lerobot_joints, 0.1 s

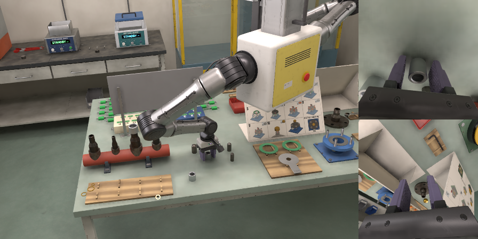R joints 8 109 -23 137 -87 66 9, 299 -420 338, 0 0 -100, 52 -85 0, 34. L joints 45 45 -108 123 33 -72 78, 235 178 17, 0 0 -100, 26 97 0, 45. Torso joints 469. Base. Camera -836 1116 1045, 70 -51 -50, -61 -79 -6
{"right_j1.pos": 8.1, "right_j2.pos": 109.0, "right_j3.pos": -23.2, "right_j4.pos": 136.7, "right_j5.pos": -87.0, "right_j6.pos": 66.4, "right_j7.pos": 9.3, "right_grip.pos": 36, "left_j1.pos": 44.5, "left_j2.pos": 45.3, "left_j3.pos": -107.5, "left_j4.pos": 122.7, "left_j5.pos": 32.8, "left_j6.pos": -71.8, "left_j7.pos": 77.8, "left_grip.pos": 48, "t1.pos": 468.6, "forward.pos": 0.0, "left.pos": 0.0, "turn_left.pos": 0.0}

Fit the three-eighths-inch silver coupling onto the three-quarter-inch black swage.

{"right_j1.pos": 8.1, "right_j2.pos": 109.0, "right_j3.pos": -23.2, "right_j4.pos": 136.7, "right_j5.pos": -87.0, "right_j6.pos": 66.4, "right_j7.pos": 9.3, "right_grip.pos": 36, "left_j1.pos": 44.6, "left_j2.pos": 45.3, "left_j3.pos": -107.5, "left_j4.pos": 122.7, "left_j5.pos": 32.8, "left_j6.pos": -71.8, "left_j7.pos": 77.8, "left_grip.pos": 20, "t1.pos": 468.6, "forward.pos": 0.0, "left.pos": 0.0, "turn_left.pos": 0.0}
